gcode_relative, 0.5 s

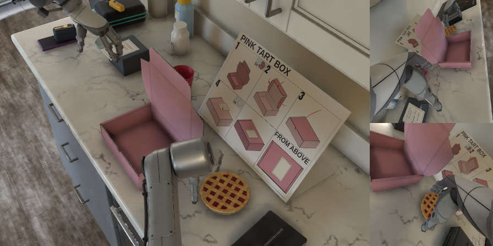R 680 -249 104, -3 -2 -100, 86 51 -4, 98, tips 9 -6 134, 25 107 135, 6 109 135, -11 104 131. L 691 252 203, 0 0 -100, -57 82 0, 104, tips 9 10 133, 25 -112 135, 6 -113 135, -11 -113 131. Base. Camera 237 -742 976, 44 55 -71, 78 -62 0

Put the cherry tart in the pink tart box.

T1 G91 G1 X26.0 Y-8.7 Z-5.8 A0.2 B-0.1 C-2.5 S103.7
T1 M100 (thumb) -2.1 -15.3 -5.0
T1 M100 (index) 0.0 13.8 -5.0
T1 M100 (middle) 0.0 13.3 -4.0
T1 M100 (ring) 0.0 18.7 -3.9
